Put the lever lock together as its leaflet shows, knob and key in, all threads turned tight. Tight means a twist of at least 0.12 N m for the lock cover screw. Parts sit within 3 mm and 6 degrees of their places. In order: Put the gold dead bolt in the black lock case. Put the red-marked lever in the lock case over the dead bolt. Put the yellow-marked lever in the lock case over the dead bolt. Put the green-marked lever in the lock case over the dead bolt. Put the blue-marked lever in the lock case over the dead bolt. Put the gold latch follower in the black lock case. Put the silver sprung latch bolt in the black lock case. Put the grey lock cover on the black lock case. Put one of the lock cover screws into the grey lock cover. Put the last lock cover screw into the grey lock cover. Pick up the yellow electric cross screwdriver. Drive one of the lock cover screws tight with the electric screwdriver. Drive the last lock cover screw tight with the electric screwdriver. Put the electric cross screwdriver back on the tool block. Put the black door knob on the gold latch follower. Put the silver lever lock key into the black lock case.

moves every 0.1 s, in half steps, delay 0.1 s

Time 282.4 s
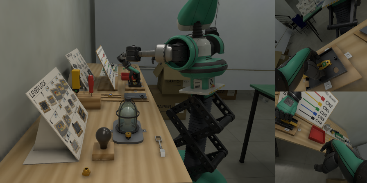C517 R545580715500600500402500519034t515513625i515580626m506544574r490540566l479539559e650512696 L498609654501600492401500489018t514475625i515430625m507455564r490458558l478459552e495543582

L494460488
L490452483500492500500t500501500m500501502r500500502l500500502
L490468480499478502500t501501500i500499500m500501505r500500503
L488488479499468504500m500500506r500500504l501502505e474482450
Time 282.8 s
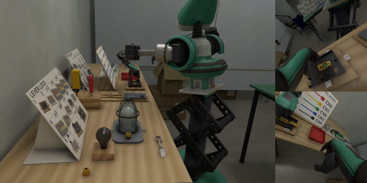C517 R545580716500600500402500519034t515513625i515580626m506544574r490540566l479539559e650512696 L497603653501600492401499487018t514476625i515431625m507455565r490458558l478459552e492540579

L487494481499464504500m500500503r500500504
L487494481499462504500m500500502r500500502l500500503
L486494478499462504500m499500502r500500502l500500502
L485496472500462507500r500500502l500500502
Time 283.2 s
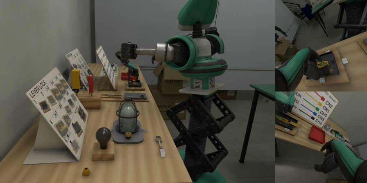C517 R545580716500600500402500519034t515513625i515580626m506544574r490540566l479539559e650512696 L494601648499600491409495459019t515477625i515430625m507456570r490458563l478460557e487536564

L484496471501462506500m500500502
L484496471501462506500m500500502r500501501e489480443
L484496471499462504500m500500502
L483496473499462504500m500500502r500501501
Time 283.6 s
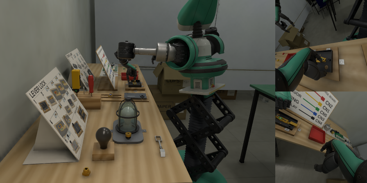C517 R545580715500600500402500519034t515513625i515580626m506544574r490540566l479539559e650512696 L490600642497599490424492436019t515477625i515430625m506456572r490459565l478461559e484533552

L483496473499462504500
L483496473500462507500
L484496471500462507500
L484496471501464506500e504480454
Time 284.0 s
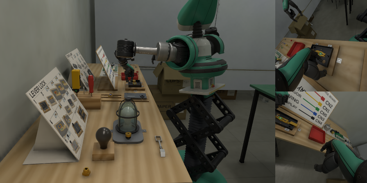C517 R545580715500600500402500519034t515513625i515580626m506544574r490540566l479539559e650512696 L487599637496599489443489419019t515477625i515430625m506457574r490459566l478461559e484531543

L484496471499464504500
L483494473498462506500
L483496473498462506500
L483496473501462506500
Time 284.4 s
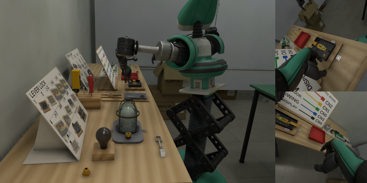C517 R545580715500600500402500519034t515513625i515580626m506544574r490540566l479539559e650512696 L483598630495599487471487405019t515477625i515430625m506457574r490459566l478461559e486527532

L484498471501462506500
L484498471498462506500
L483498473498462506500
L483500473498462506500
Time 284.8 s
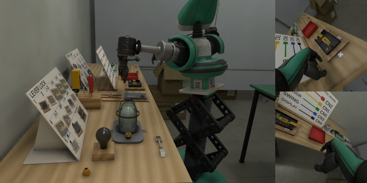C517 R545580715500600500402500519034t515513625i515580626m506544574r490540566l479539559e650512696 L480598624495599486496486401019t515477625i515430625m506457574r490459566l478461559e487526526

L483500473498462506500e507494476
L481502472500462507500e508494479
L484502471501462506500
L484502471499462504500
